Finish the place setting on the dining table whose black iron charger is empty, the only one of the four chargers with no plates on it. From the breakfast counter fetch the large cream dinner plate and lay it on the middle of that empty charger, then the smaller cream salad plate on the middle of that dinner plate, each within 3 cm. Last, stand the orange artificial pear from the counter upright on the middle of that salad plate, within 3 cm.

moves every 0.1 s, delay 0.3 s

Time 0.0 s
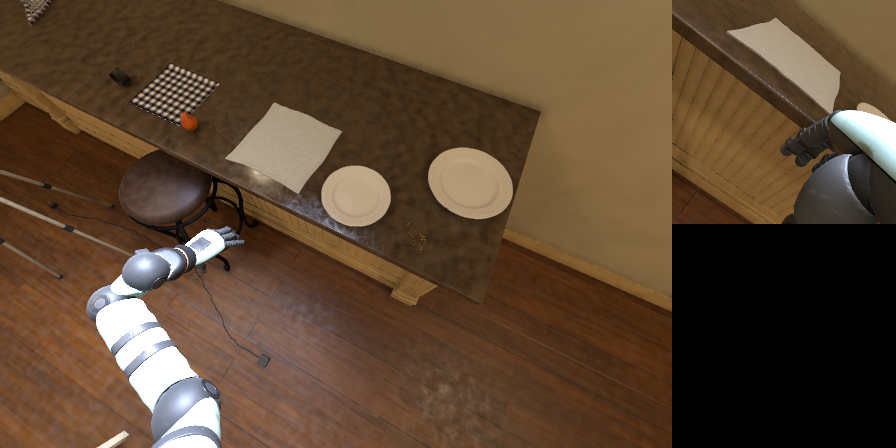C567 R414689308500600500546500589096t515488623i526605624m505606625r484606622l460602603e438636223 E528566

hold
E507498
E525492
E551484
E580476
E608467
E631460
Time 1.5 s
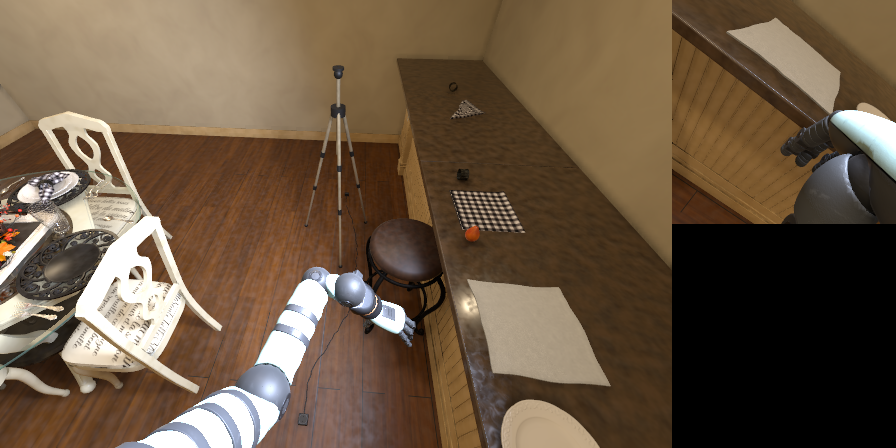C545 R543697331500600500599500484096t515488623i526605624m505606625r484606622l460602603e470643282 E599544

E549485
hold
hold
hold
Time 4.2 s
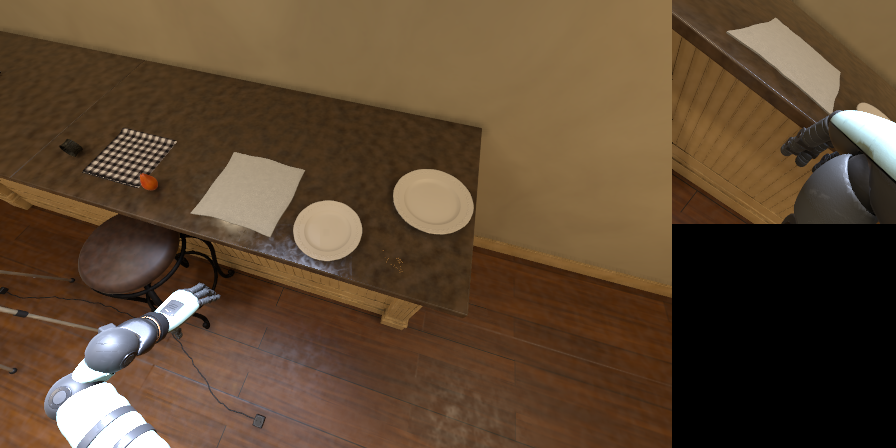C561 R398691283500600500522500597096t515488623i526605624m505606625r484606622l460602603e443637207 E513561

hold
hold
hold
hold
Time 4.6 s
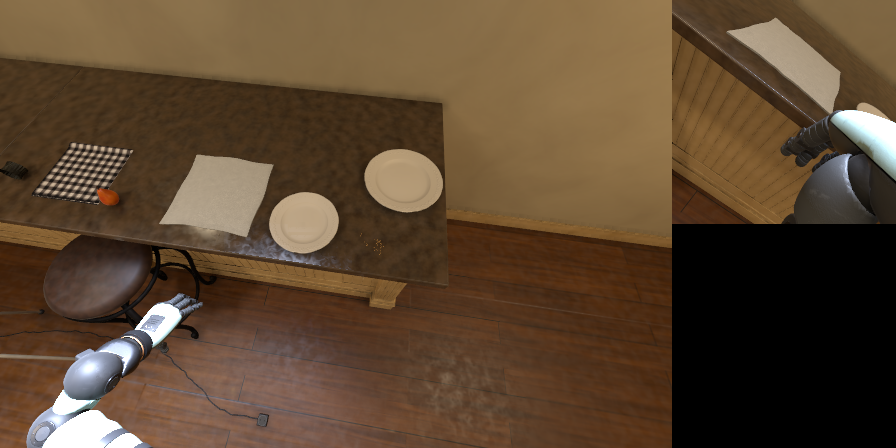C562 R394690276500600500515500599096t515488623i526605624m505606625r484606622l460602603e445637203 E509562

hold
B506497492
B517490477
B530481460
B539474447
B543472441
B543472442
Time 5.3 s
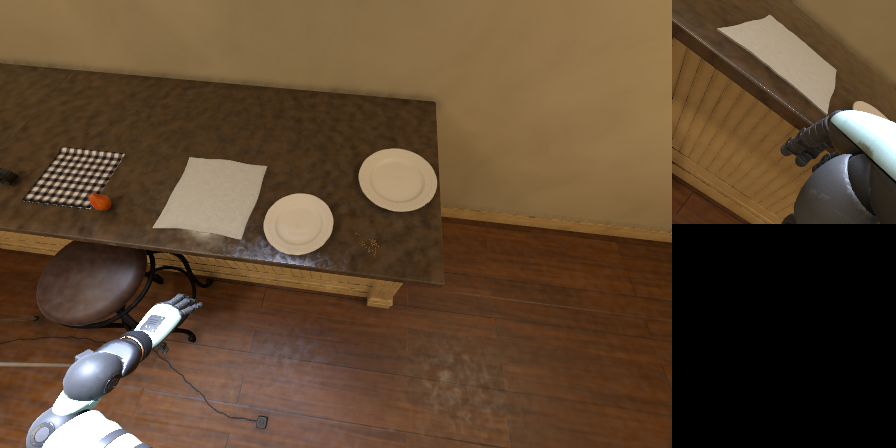C562 R394690276500600500515500599096t515488623i526605624m505606625r484606622l460602603e447637206 E509562

B537476449
B527483463
B513491481
hold
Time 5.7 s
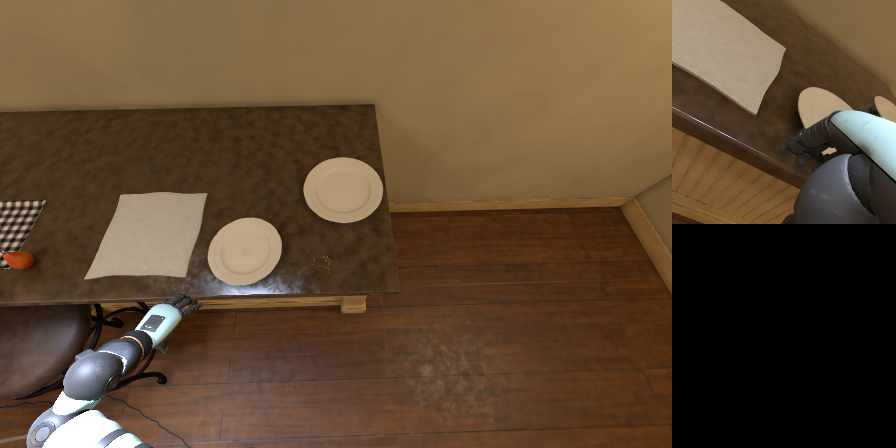C562 R395691276500600500515500599096t515488623i526605624m505606625r484606622l460602603e446637206 E509562

hold
hold
hold
hold
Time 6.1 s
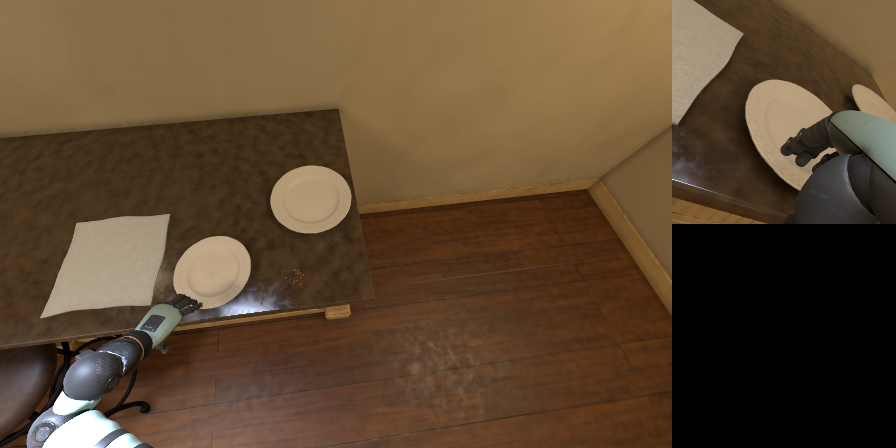C562 R394691276500600500515500599096t515488623i526605624m505606625r484606622l460602603e445637203 E509562

R501494500502498504500
R502487500505495508500
R509483504507494510500
R516480511508493509500t500501500i500499500m500499500r500499500l500499500
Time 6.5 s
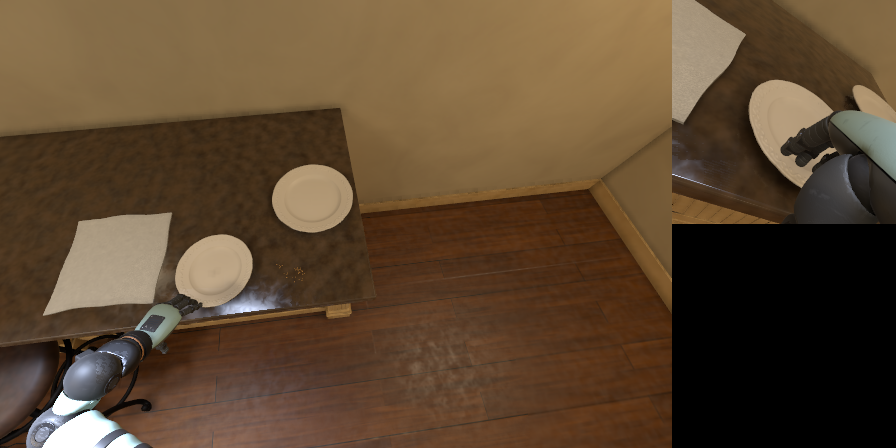C562 R394690276499600500515500599096t515488623i526605624m505606625r484606622l460602603e446638202 E509562

R527486520508494505500t500505501i500498501
R534494527507497502500t500501500m500499500r500499500
R538500532505499499500m500498500r500499500l500500501
R540502533504499497500t500499500i500499500m500497500r500498500l500499501
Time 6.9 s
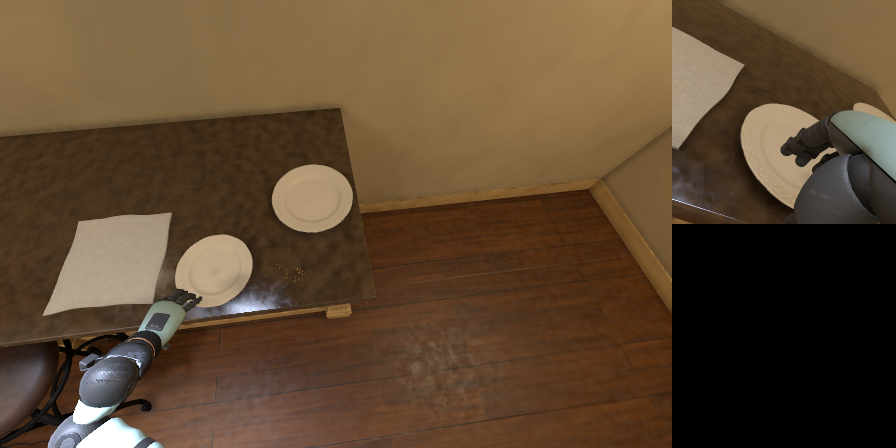C562 R398683278487599509507492599096t515488623i526605625m505606625r484606622l460601603e457644199 E509562

R541502534504500497500m500498500
R541502534504501497500t500502501i500499500m500498500r500498500l500498501
R540502534503501497500
R540502534503501497500t500502500i500498500m500498500r500499500l500501499
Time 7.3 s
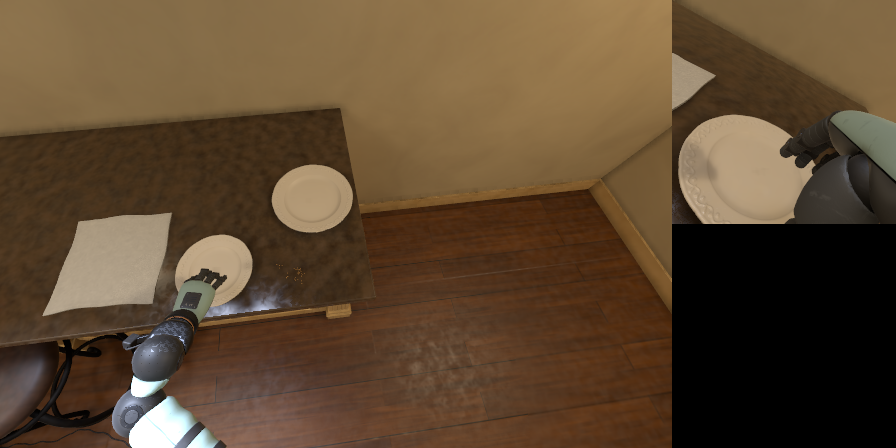C562 R416682294488598517503483599096t515490623i526603625m505603625r484604622l461601604e471648199 E509562

R540502534502501497500t500502500r500499500l500499500
R540502534502501496500i500498500m500498500r500499500l500502499
R540501535502501496500t500501500r500498500l500499501
R540502534501500497500t500502500i500499500m500498500l501498502
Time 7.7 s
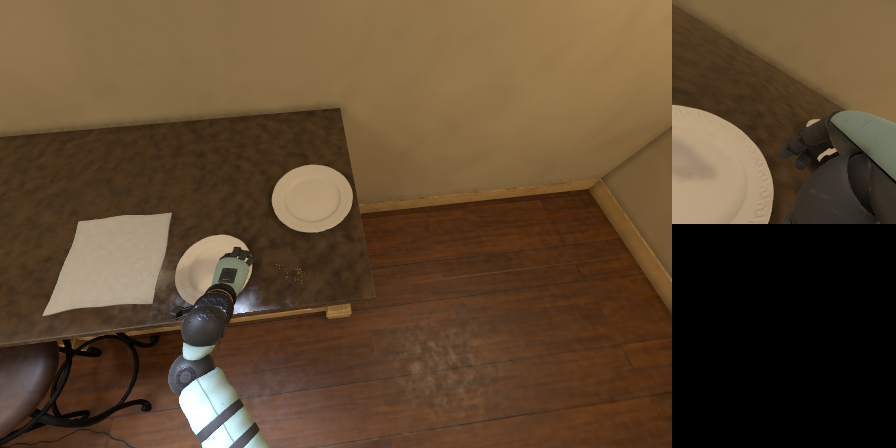C562 R435683310493597521503479598094t515492624i525601625m505601625r484602622l461600604e476648203 E509562

R541502534500500497500r500498500
R541501534500500497500i500499500m500498500l500501499
R540501535500499497500t500501500i500499500m500499500r500498500l500499500
R540503534499499498500i500498500m500499500
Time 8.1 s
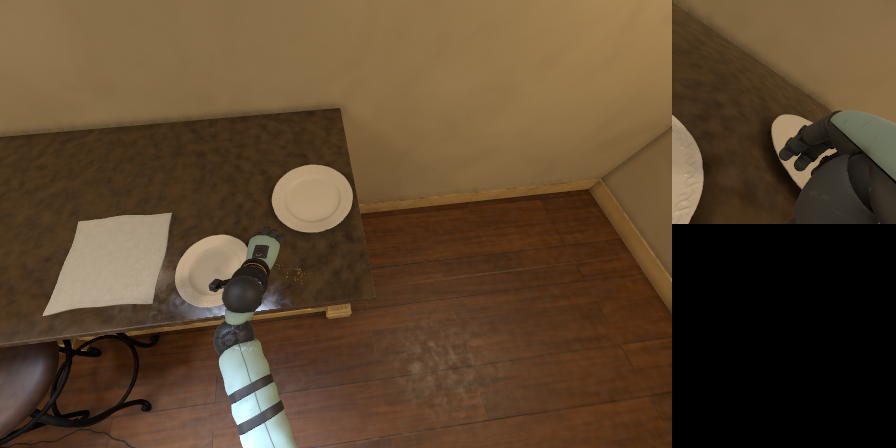C562 R450684323498597522502478597091t515494624i525599625m505600625r484600622l461599605e479647209 E509562

R536505531497498498500i500499500
R531508527496496498500r500499500
R524513521494495499500
R518519516492494499500
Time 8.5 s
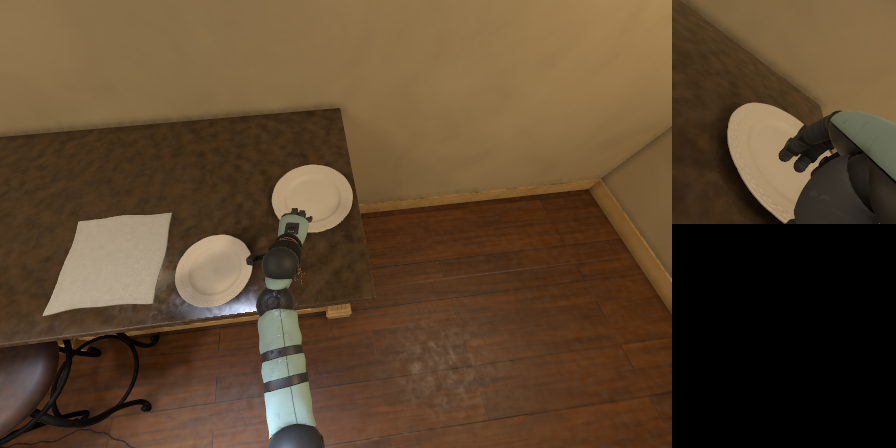C562 R471685340502598520500480598087t515496624i525597625m505598625r485598622l462593608e484642223 E509562

R514521514491493500500
R512519512490493501500
R509514509491494501500
R505509505493496502500
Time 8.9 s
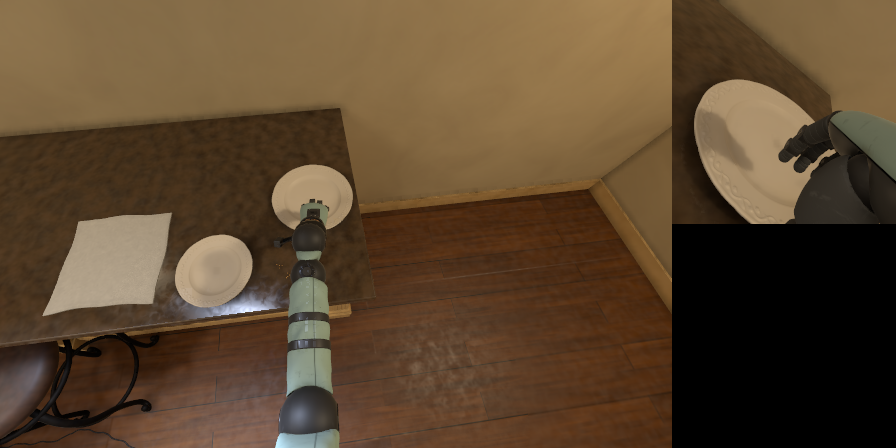C562 R481692349503600510491491599087t515496624i525597625m505598625r485598622l462593608e489634237 E509562

R502504502496499501500
R501501500
hold
hold
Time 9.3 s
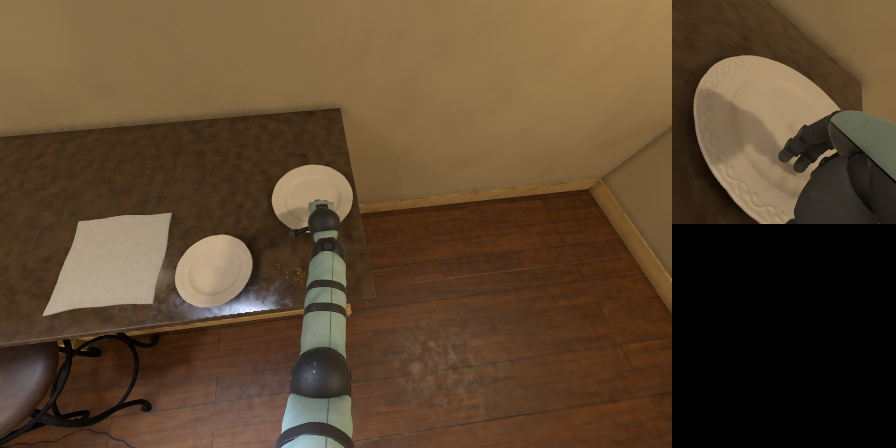C562 R484698352501600498483502599087t515496624i525597625m505598625r485598622l462592608e493627246 E509562

hold
R500502500
R500504500500501500500
R500505500
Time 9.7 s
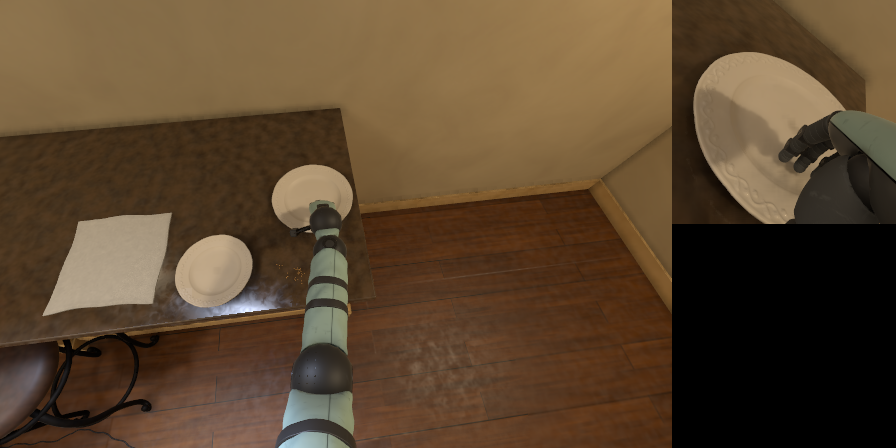C562 R484698352501600497484503599087t515496624i525597625m505598625r485598622l462592608e493627247 E509562

R499504500
R500505500
R500505500
R500505500
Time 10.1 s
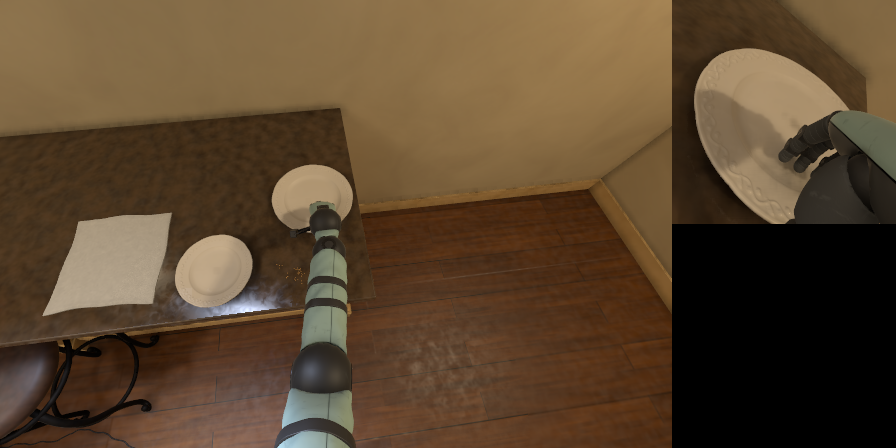C562 R484700352501600497485503599087t515496624i525597625m505598625r485598622l462592608e492626247 E509562

R500505499
R500505499
R500506499
R500500499500500500500
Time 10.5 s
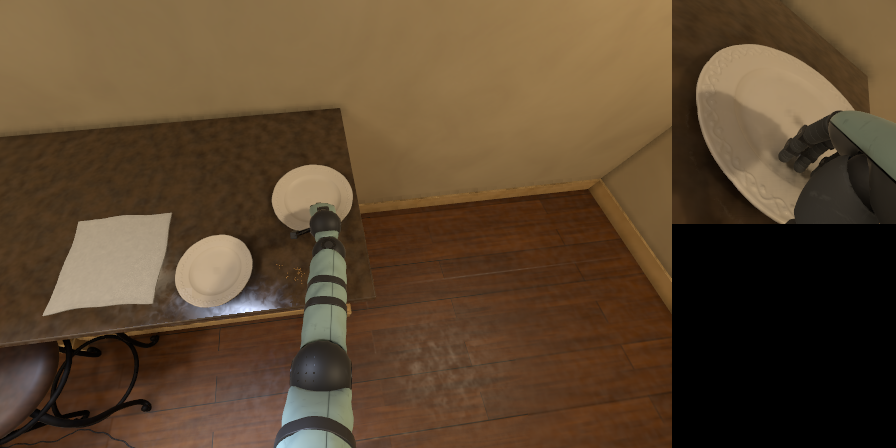C562 R484702352501600497485503599087t515496624i525597625m505598625r485598622l462592608e492626248 E509562

R500499498499500500500
R500500499
hold
hold
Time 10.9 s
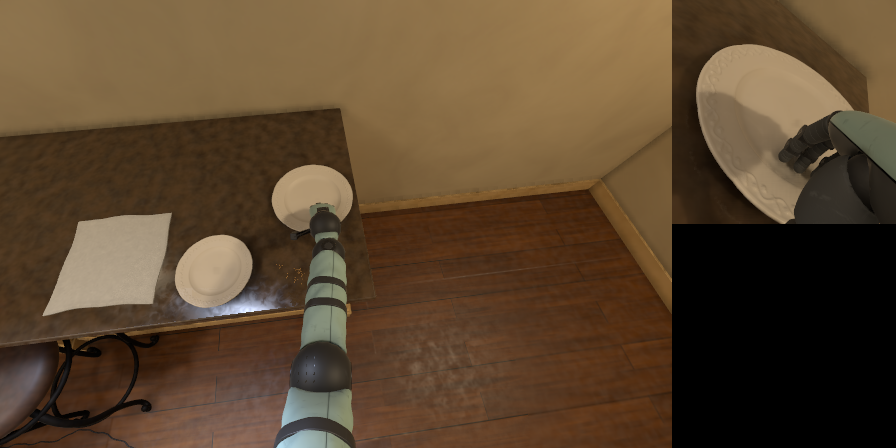C562 R484702352501600498485502599087t515496624i525597625m505598625r485598622l462592608e492626247 E509562

hold
R500502499
R500504499499500501500
R500504497
R501505494m500500501
R502505492
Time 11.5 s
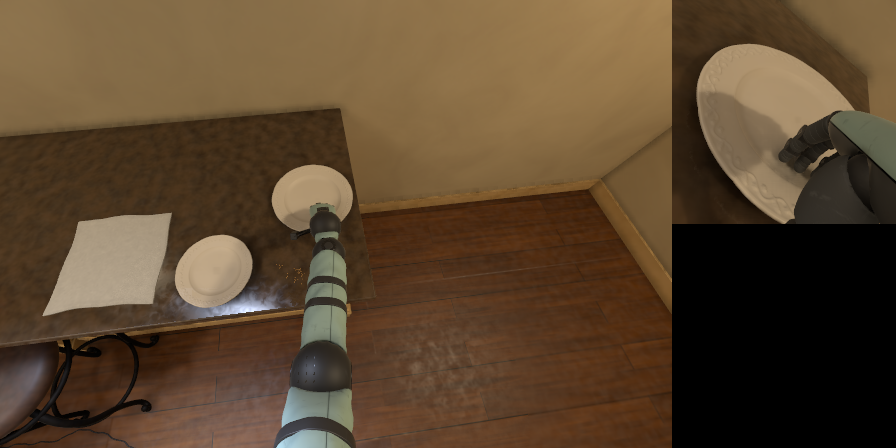C562 R484702352500600498485502599087t515496624i525597625m505598625r485598622l462592608e492626248 E509562

R502504490
R504504487m500496501
R505505484m500495501
R507505478m500493501
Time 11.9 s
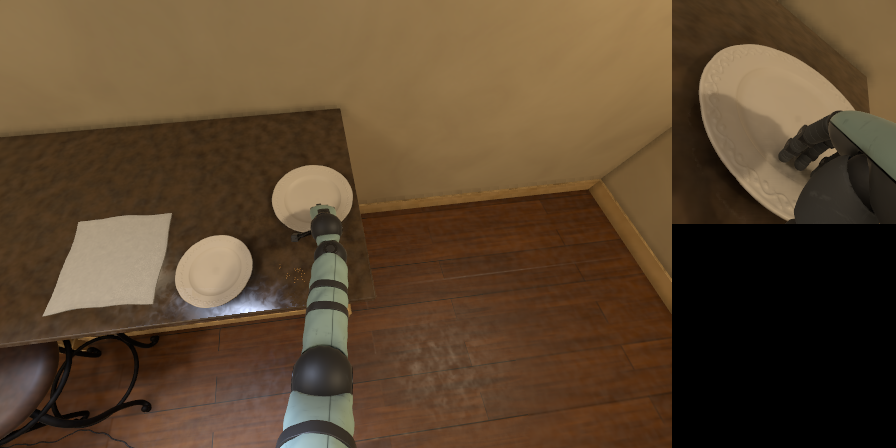C562 R484702350500600498484502599089t515496624i525597625m505601625r485598622l462592608e493628245 E509562

R509506472i500498501m500491501
R510506467i500497501m500490501
R511506463m500489501r500497501
R512506459i500496501m500488501
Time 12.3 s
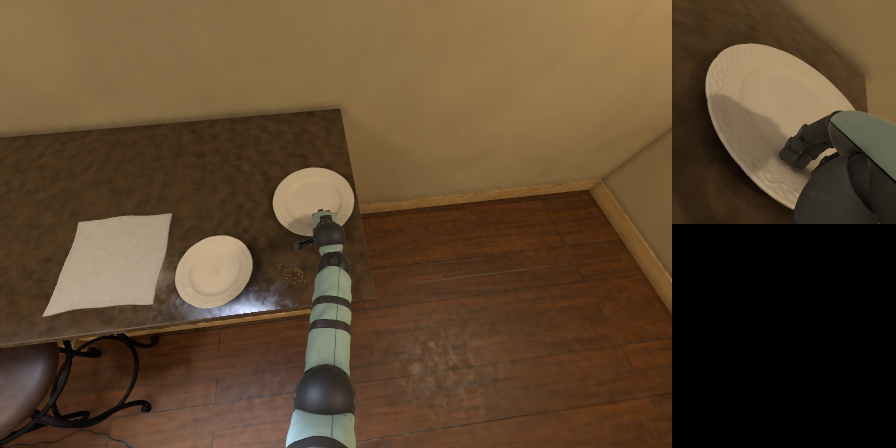C562 R486702344500600499484501599090t515496624i525599625m505603625r485599621l462592608e494633239 E509562

R513506458m500488501
R513506457m500488500
R514506456i500497500m500488500r500499500
R514506456m500488500
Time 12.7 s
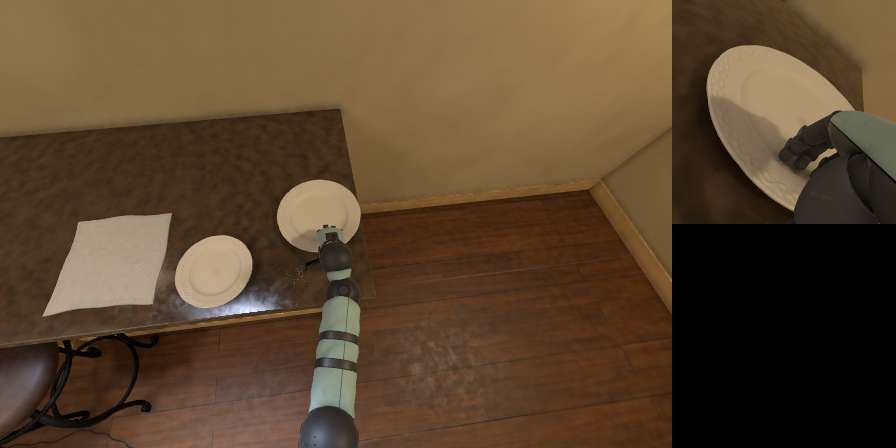C562 R492702328500600499484501599088t515496624i525598626m505601625r485597622l462593608e495644220 E509562

R513506456
R513506457m500489501r500501500
R513505457
R513505456i500499500m500489501
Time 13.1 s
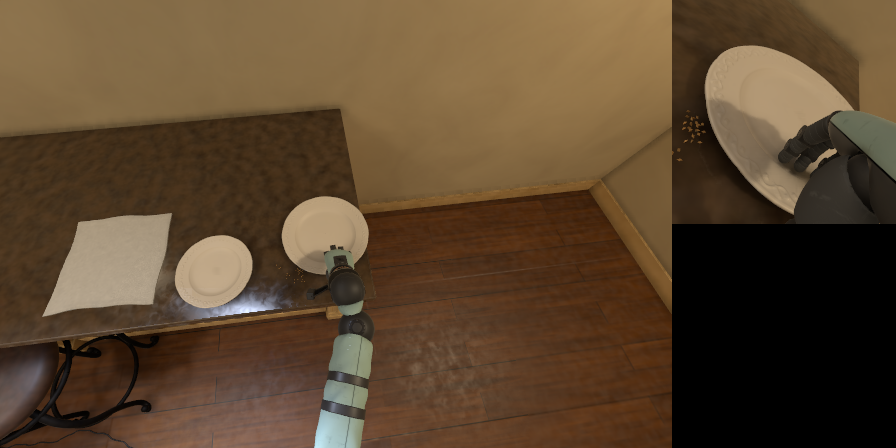C562 R497702310500600499484500599086t515496624i525596625m505598625r485596622l462593608e496649204 E509562

R512506456i500501500
R513506457
R512506458
R511506461496500500500
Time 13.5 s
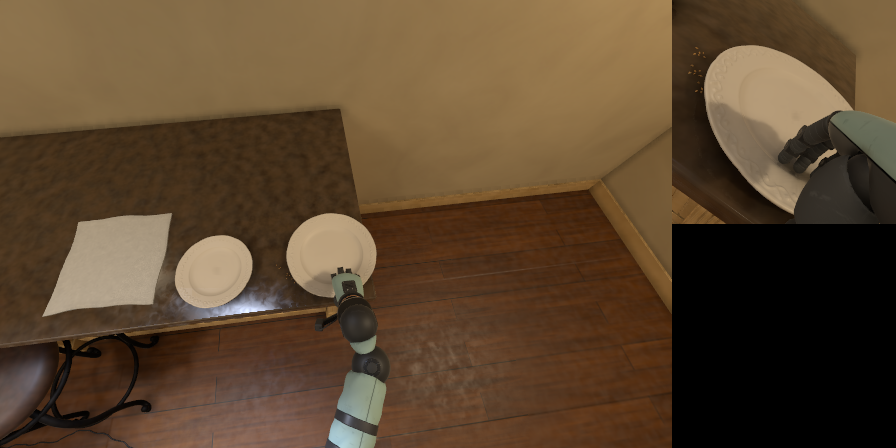C562 R502701296500600500484500599086t515496624i525596625m505597625r485597622l462593608e494651193 E509562

R509506467
R507505475
R504505481m500490501
R502506489
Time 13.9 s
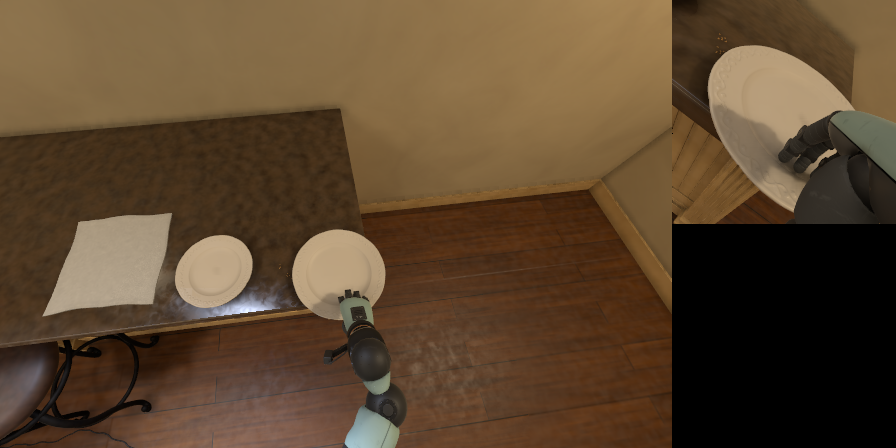C562 R507701280500600500484500599087t515496624i525597625m505598625r485597622l462593608e490652182 E509562

R501506494
hold
Rm500491501
R500505495
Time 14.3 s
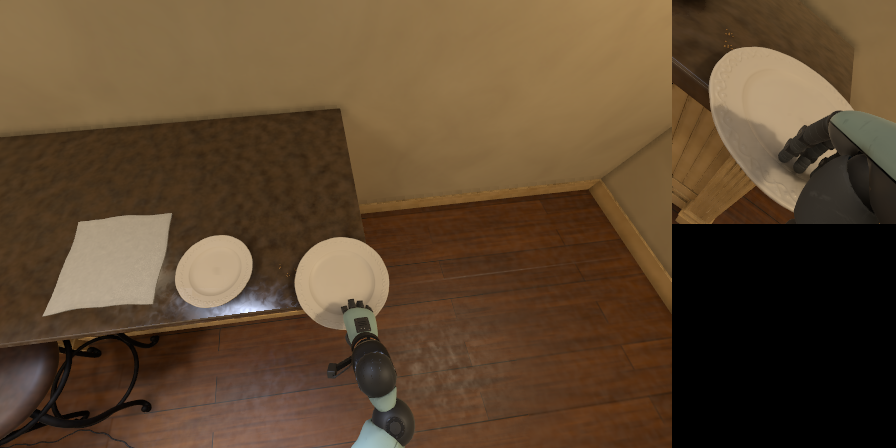C562 R508701275500600499484501599086t515496624i525597625m505597625r485597622l462593608e488652178 E509562

R500501495
R501496495497501501500t500502500m500494501l500502499
R501488495498503502500i500499500r500499500
R502481495499506504500t499502500i500498500m500498500l501497501
R503481495499515509500t499505500i500495500m500499499r500496500
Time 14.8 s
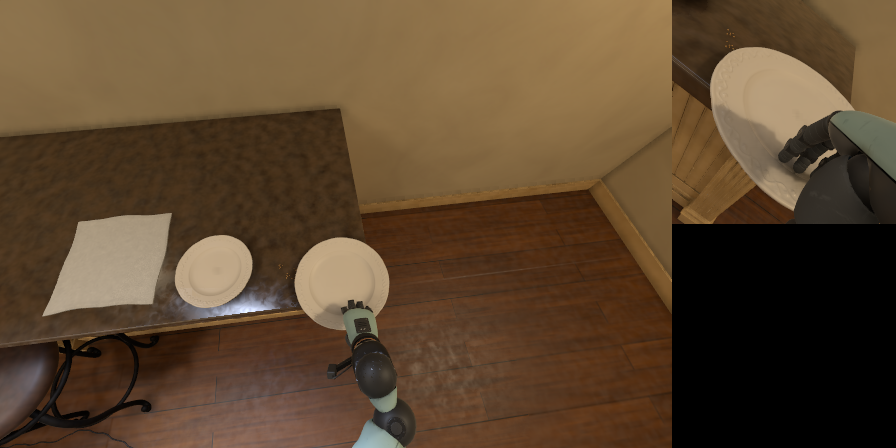C562 R508700274500600498484502599086t515496624i525597625m505596626r485597622l462593608e488652179 E509562

R504486494499525515500t500507500i499494500m500496499r500495500l500498501
R503492492500534521500t500510500i499492500m500493499r501492500l501497500
R504495491500540524500t500510500i499491500m500491500r501491500l501495500
R504496490501541526500t500511500i499490500m500490500r501490500l502492500
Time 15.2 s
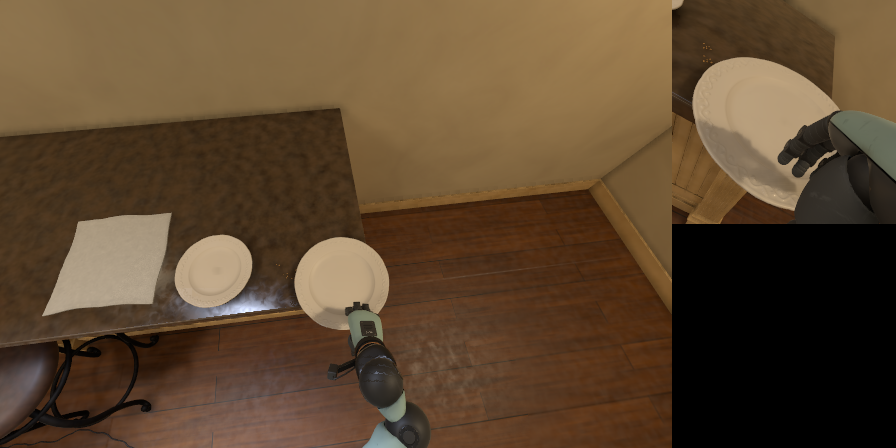C562 R509692271485599499507502600074t515502624i525592625m505591625r485593622l464587610e488652180 E509562

R504497491502541527500t500511500i499490500m500489500r501490500l502491500
R503501492501540528500t500510500i499489500m500489500r501490500l502491500
R502505493500538529500t500509500i499490500m500495500r501489499l502492500
R501508495500537529500t500502500i500495500m500495500r500494499l501497500
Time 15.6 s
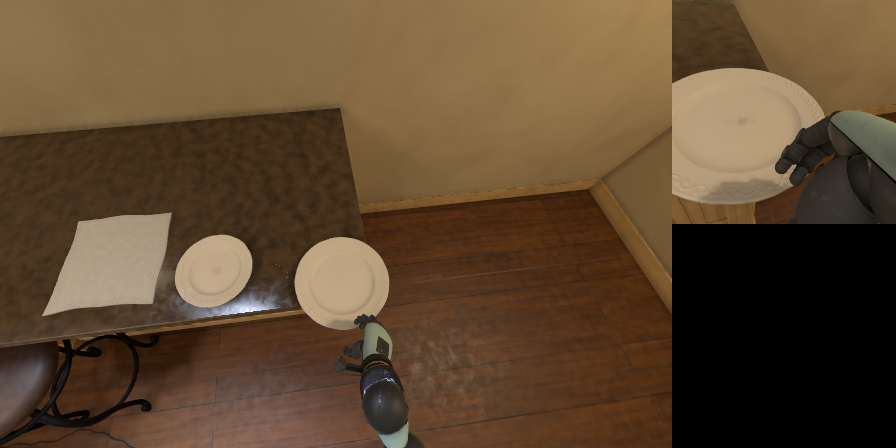C562 R509690268453586520561515578049t515515624i523580626m505578625r486581622l465578610e480650172 E509562

R500511497500536529500t500502500i500497500r500496500l500498500
R499512497500535528500t500502500i500497500m500499500r500498500
R500511497500534528500t501513497i499492498m500498499
R499511497500533527500t500501500i500500499m500499500
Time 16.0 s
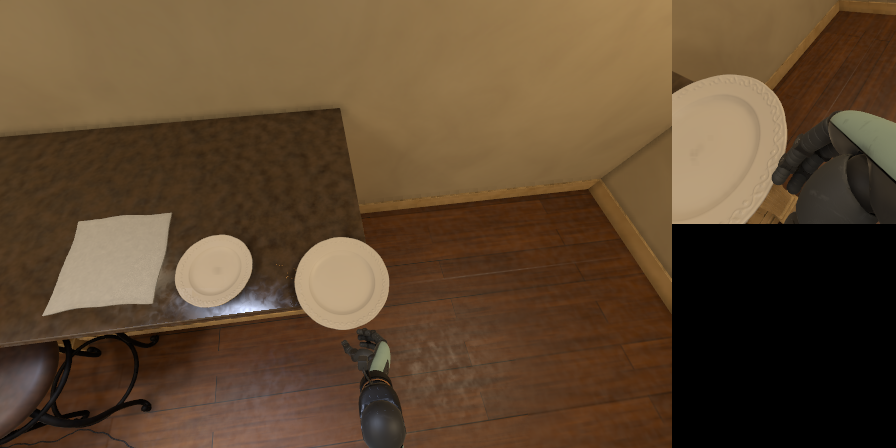C562 R509692267440560552580549535034t515522624i523571626m505570625r487571621l467571610e473649167 E509562

R498511497499532526500t500498500i500502500
R497511497499530526500
R498510498500529525500t500498501
R498509499500528524500
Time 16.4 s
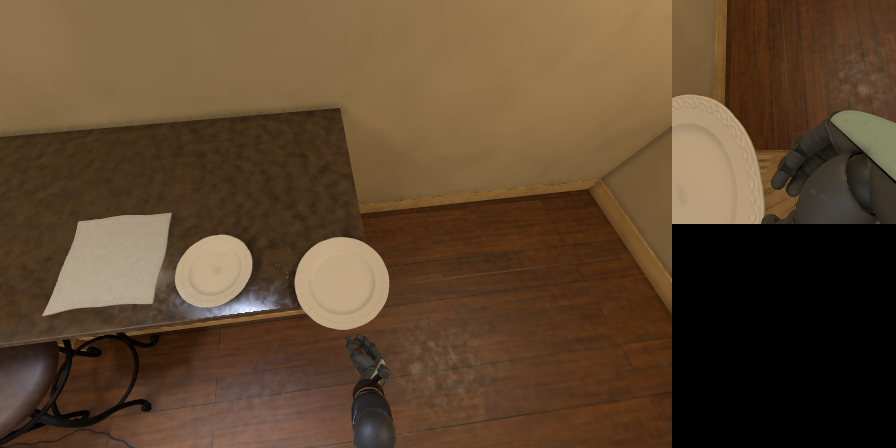C562 R509696267451540578564577501026t515527624i522567624m505569625r487570621l467571610e470647164 E509562

R497509499500525522500
R498506500500519516500
R498504500500512510500
R499502500
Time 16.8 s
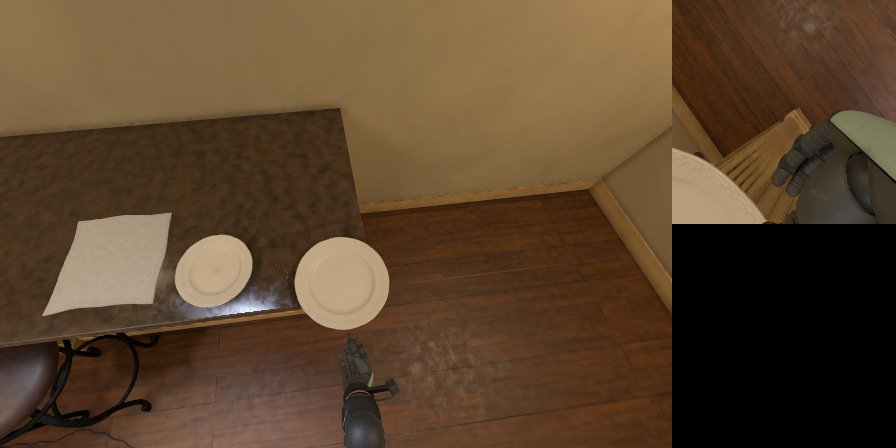C562 R509700267480525595522595480030t515524625i522569625m505569625r487570621l467571610e469646159 E509562

R500501500500501501500
R500500500
hold
hold
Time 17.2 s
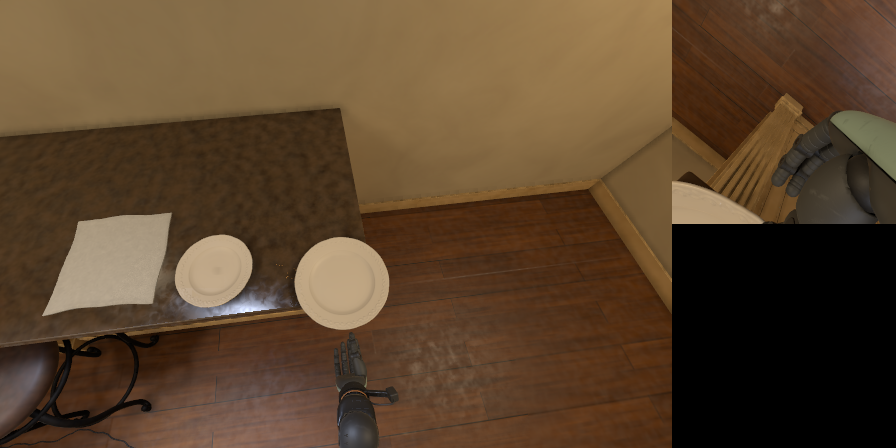C562 R509701267488523597510597478030t515524625i522569625m505569625r487570621l467571610e469646157 E509562

R500500504
R499500509
R498501516501499499500
R498502522502499498500t500502499m500499500r500499500l500498500
R498501525i500499500
R497502525501500499500t500503500m500499500
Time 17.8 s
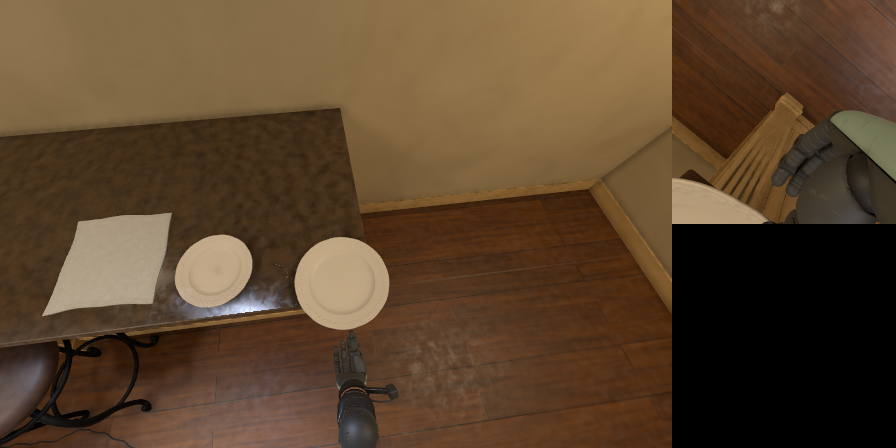C562 R509701269488523597511597478030t515524625i522569625m505569625r487570621l467571610e471646157 E509562

R496503523501500499500t499500500i500501500r500497500l500498500
R497504520t500508498i500497499m500498499l501497500
R498503514t500501500i500499500m500499500r500499500
R499502509t500499500m500501500r500499500
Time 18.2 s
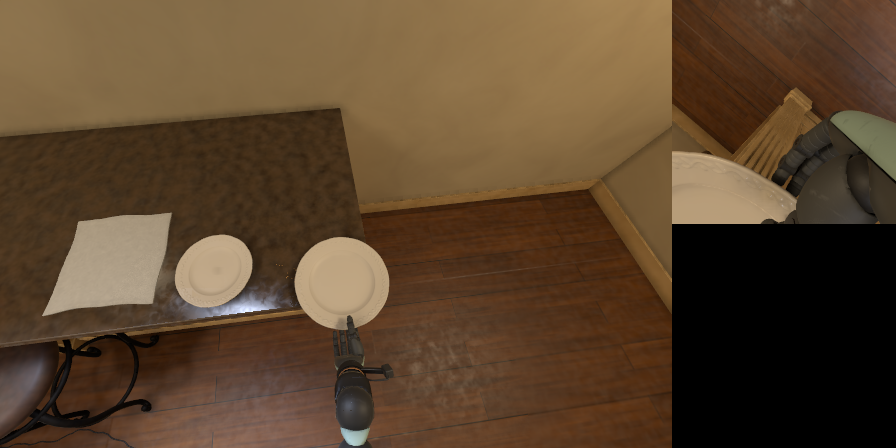C562 R508702279488521597513597480027t515526624i522568625m505568625r487569621l467569610e480648161 E509562

Rt501510497i500496499m500497499
R500500501t503524492i499488497m500493498
Rt500497502i500501501m500500501l501497499
Rt499491504i500505502m500500502r500496500l501493499
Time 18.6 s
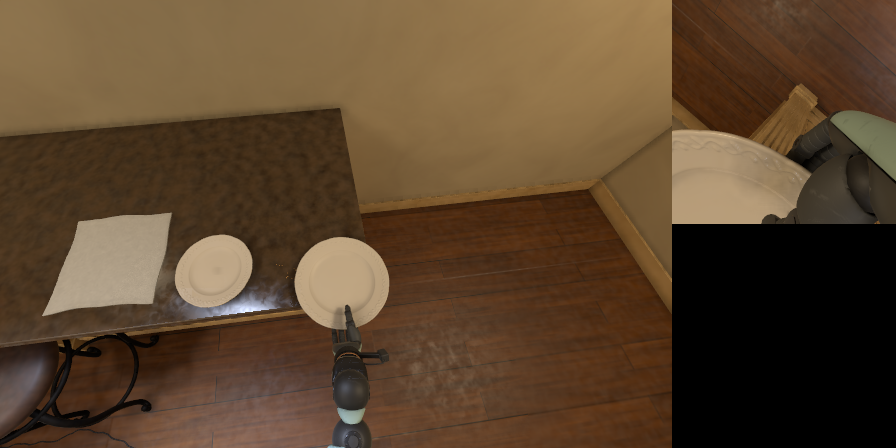C562 R507704286488521597513597481024t515529624i522567625m505567625r487567621l468566610e484650165 E509562

Rt499487504m500498501
Rm500495500r500496500l501496500
Rm500495500r500496500l501497500
Rt500504499i500497499m500499499l500500501
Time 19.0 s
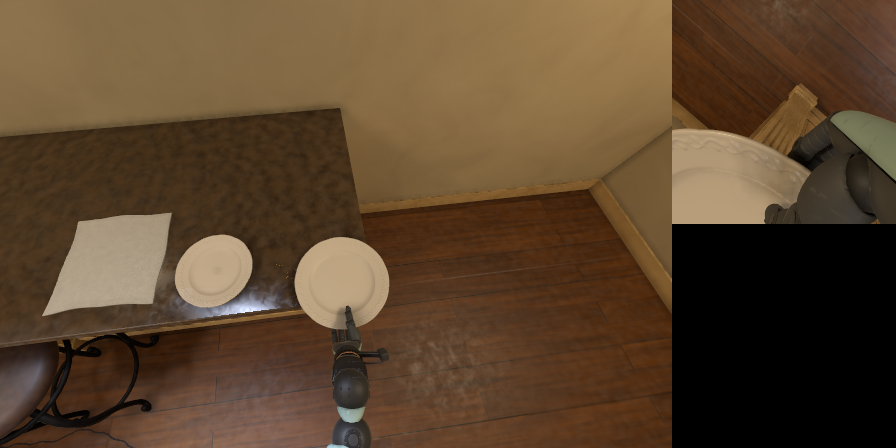C562 R507704286488521597513597481019t515532624i522567625m505565625r488564621l469561609e484650165 E509562

Rt501521494i499489497m500496498l500501500
Rt504535484i498481493m500491495r500499500
Rt505537479i498479492m500488495
Rt504527483m500489495
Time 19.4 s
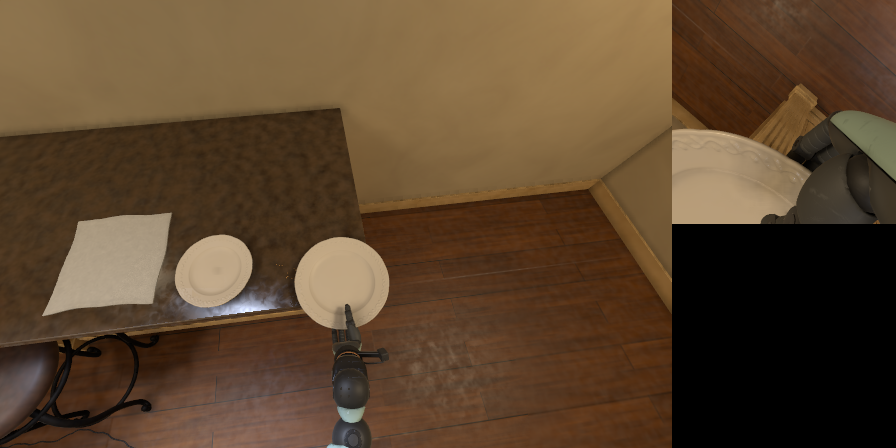C562 R507704286488521597513597481019t515530624i522567625m505561626r488560621l470558609e484650165 E509562

R500499500t504527484i498480492m500488495r500498500l500499500
Ri498479491m500487494l500498500
Rt505528483i498478491m500486495r500497500l501497500
Rt505529482m500486494
Rr500494498
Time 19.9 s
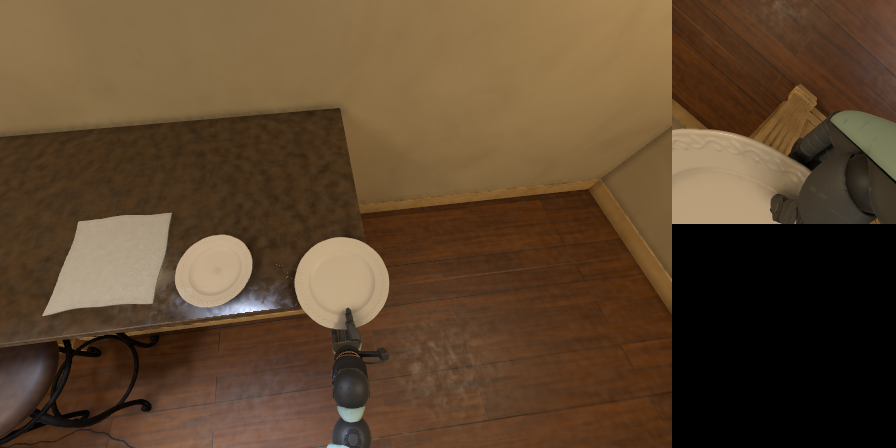C562 R507704286488521597513597480000t516546620i522561624m505560625r488558622l469559609e484650165 E509562

hold
hold
hold
R500498502
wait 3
R500495500501500499500
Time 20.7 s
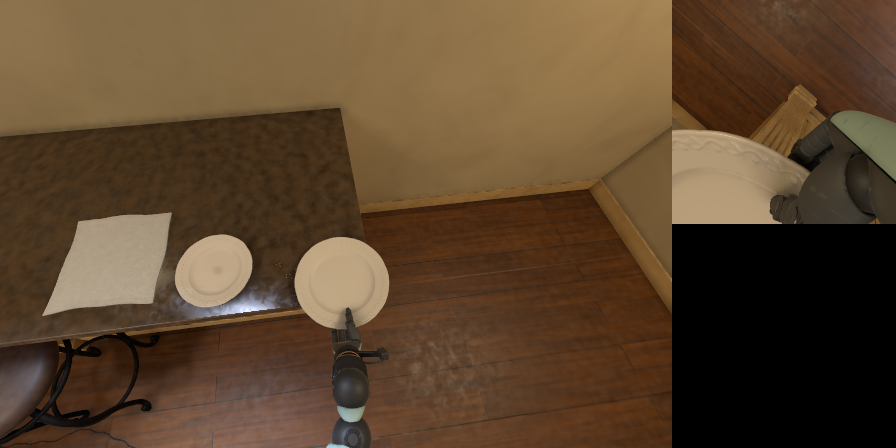C562 R507703287488522597513597480000t516545621i522560624m505559625r488556622l470556609e484650165 E509562

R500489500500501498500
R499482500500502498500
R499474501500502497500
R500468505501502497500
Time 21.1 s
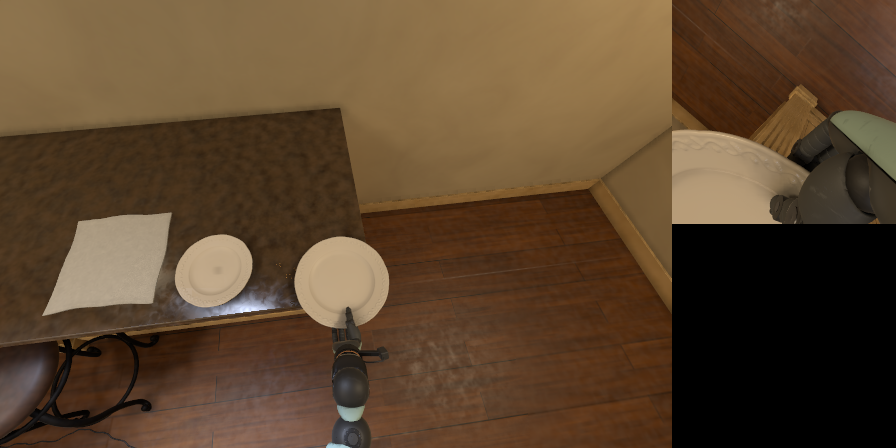C562 R507703287488521597514597480000t516545621i522560624m505559625r488556621l470556609e484650165 E509562

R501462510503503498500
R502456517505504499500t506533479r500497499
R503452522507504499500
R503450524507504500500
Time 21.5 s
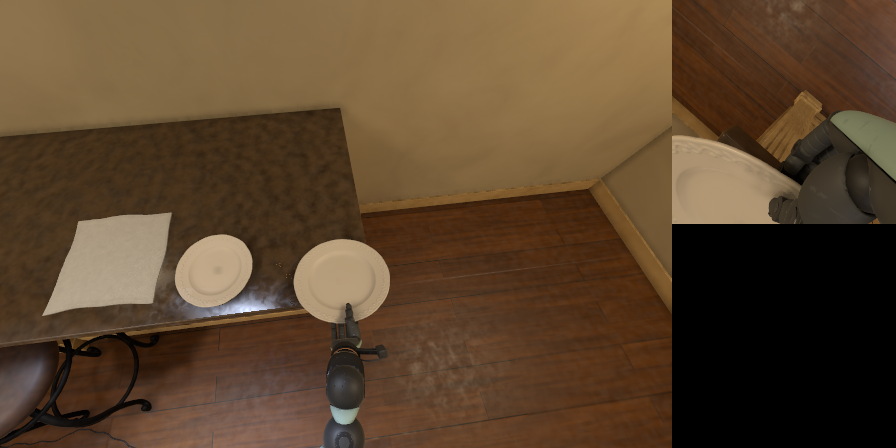C562 R507690288493523597518596479002t515543622i522559624m505560625r488556621l470556609e486650164 E509562

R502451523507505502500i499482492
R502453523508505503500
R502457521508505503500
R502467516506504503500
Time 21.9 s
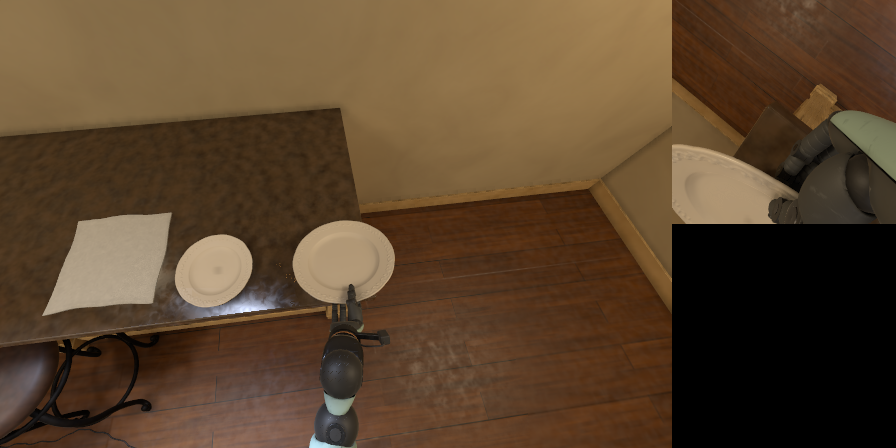C562 R508670297499517599518597483002t515543622i521558624m505561625r488557622l470556609e489651173 E509562

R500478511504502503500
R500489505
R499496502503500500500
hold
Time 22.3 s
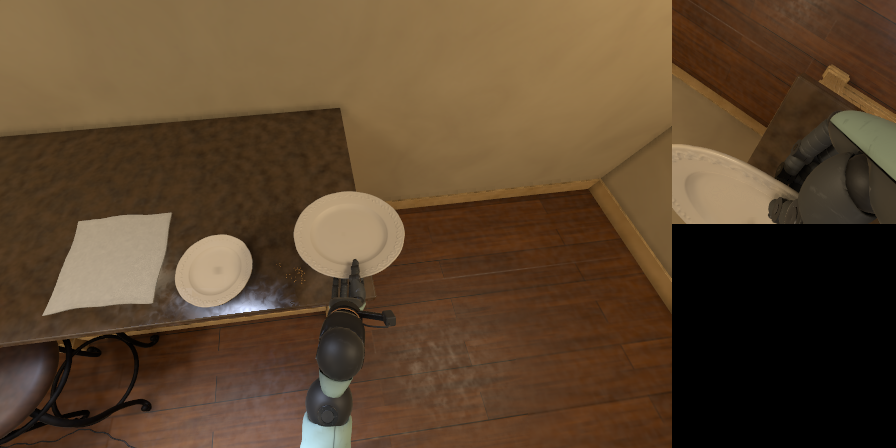C562 R510653304505510599512599489002t515543622i521558624m505561625r488557622l470556609e491652182 E509562

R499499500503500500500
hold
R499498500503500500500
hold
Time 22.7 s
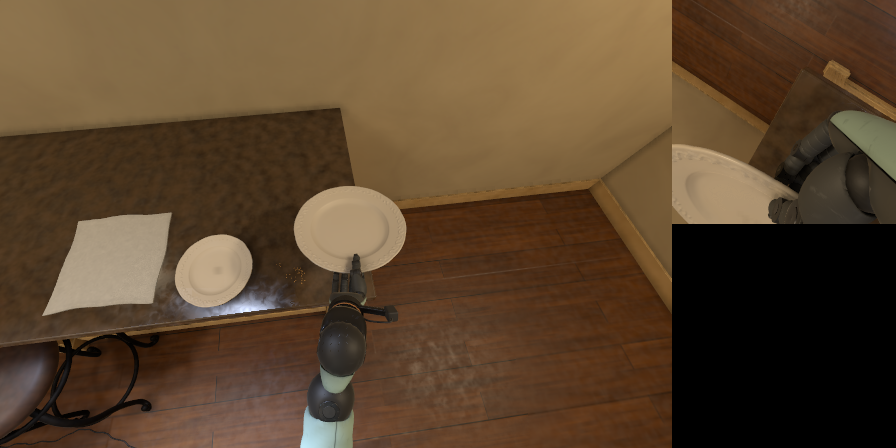C562 R510652305505510599512599490002t515543622i521558624m505561626r488557622l470556609e491652183 E509562

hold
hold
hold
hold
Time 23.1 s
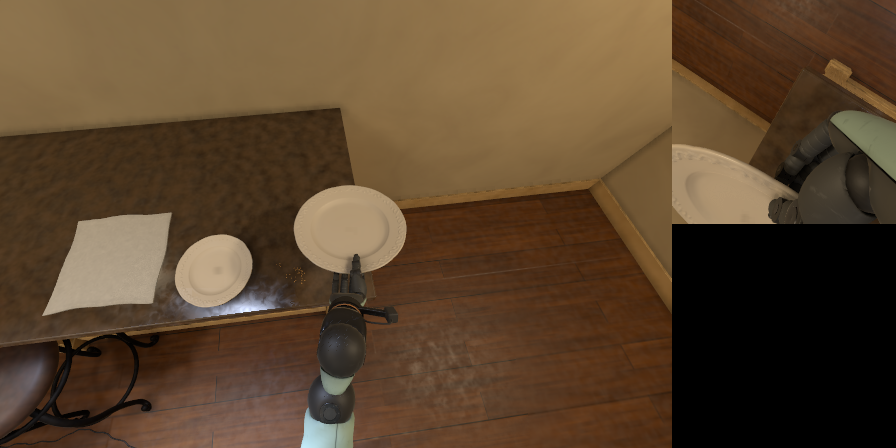C562 R510652305505509600512599491002t515543622i521558624m505561626r488557622l470556609e491652182 E509562

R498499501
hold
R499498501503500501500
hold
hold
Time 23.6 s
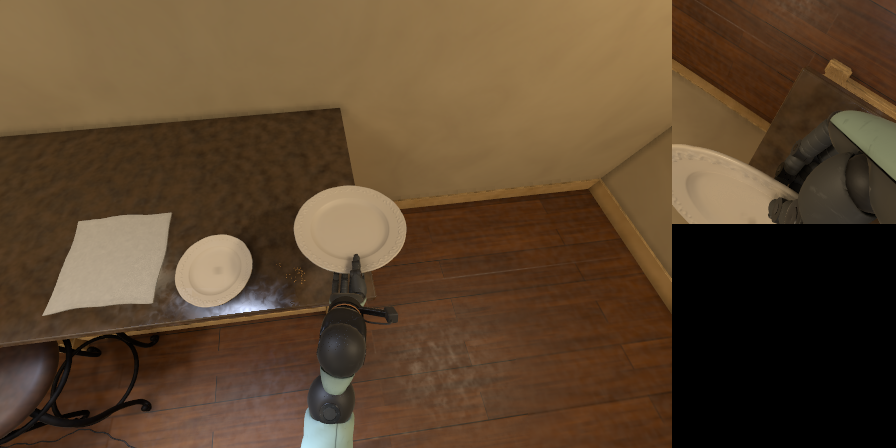C562 R510652305505509600512599491002t515543622i521558624m505561626r488557622l470556609e491652182 E509562

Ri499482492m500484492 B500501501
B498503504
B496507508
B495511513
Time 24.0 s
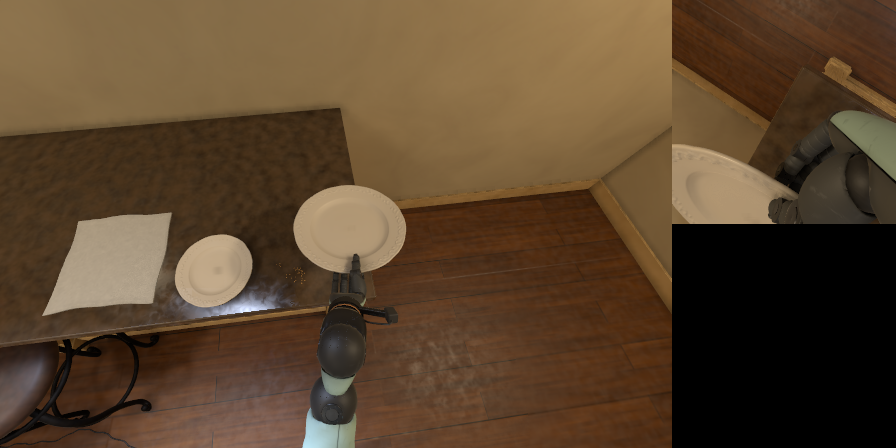C562 R510652305505508600511599491002t515543622i521558624m505561626r488557622l470556609e490652182 E509562

B493514517
B491518521
B489522525
R498499501 B487525529
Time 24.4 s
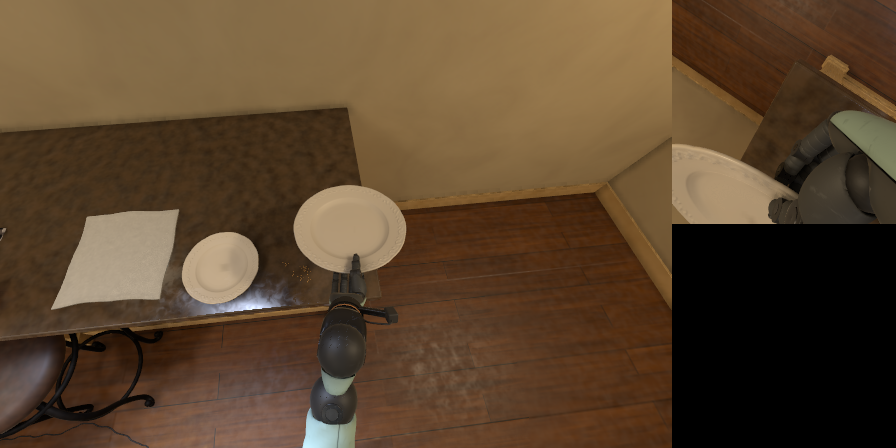C562 R510652305505508600511599491002t515543622i521558624m505561626r488557622l470556609e490652182 E509562

B485528533
B483531537
Rt508534478i499483493m500483492 B482534541
B480537544
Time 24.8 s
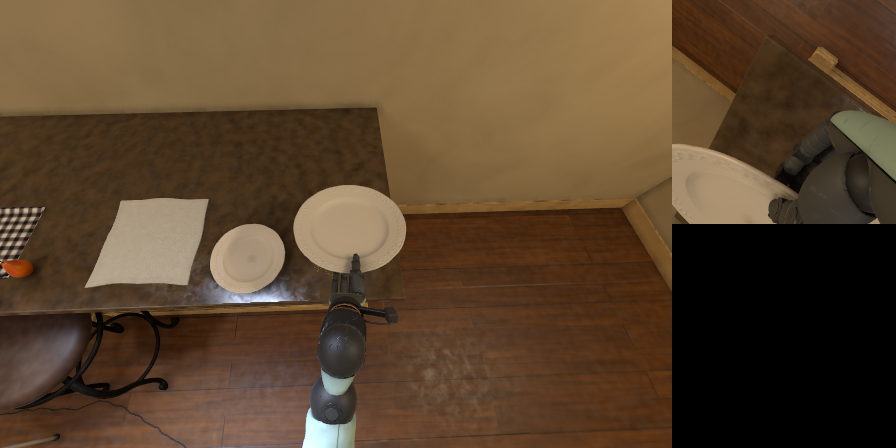C562 R510652305505508600511599491002t515543622i521558624m505561626r488557622l470556609e491652182 E509562

B478540548
B476542551
R499498500502500499500 B475545554
B474547557
